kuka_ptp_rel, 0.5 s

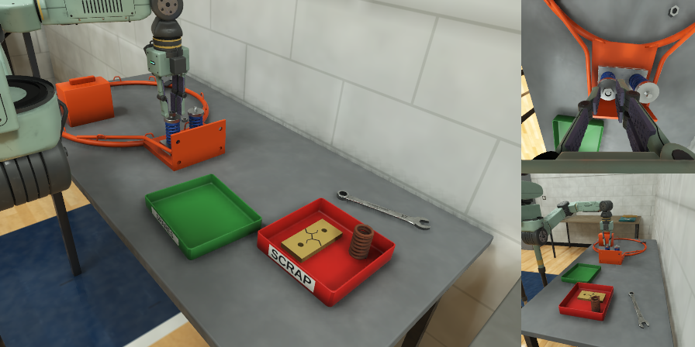R joints -90 109 81 108 69 92 -115, 611 242 133, 0 0 -100, 100 8 0, 25. Torso joints 608. Base. Camera 150 -565 536, 59 60 -54, 74 -67 7

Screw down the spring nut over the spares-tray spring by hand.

PTP_REL {A1 0.02, A2 -0.09, A3 -0.04, A4 0.15, A5 0.28, A6 0.10, A7 -25.80}
GRIP(11.6)
